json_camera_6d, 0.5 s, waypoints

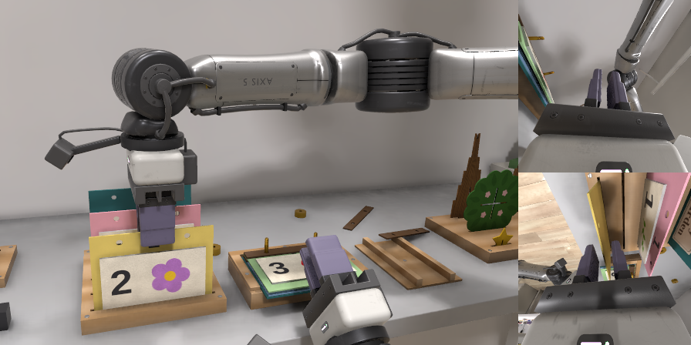R -124 68 543, -4 96 28, -34 -28 90, 24. L 73 94 533, -25 -78 58, 22 -63 -74, 13. Base. Camera 343, 4 -96 -28
{"right": {"position": [-0.124, 0.068, 0.543], "rotation": [-0.939, 0.064, -0.337, -0.341, -0.275, 0.899], "gripper": 0.024}, "left": {"position": [0.073, 0.094, 0.533], "rotation": [-0.942, 0.057, -0.331, 0.224, -0.629, -0.744], "gripper": 0.013}, "base": [0.000, 0.000, 0.000]}

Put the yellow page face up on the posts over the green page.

{"right": {"position": [-0.124, 0.076, 0.545], "rotation": [-0.939, 0.063, -0.337, -0.341, -0.275, 0.899], "gripper": 0.000}, "left": {"position": [0.073, 0.094, 0.534], "rotation": [-0.942, 0.056, -0.331, 0.225, -0.629, -0.744], "gripper": 0.016}, "base": [0.000, 0.000, 0.000]}
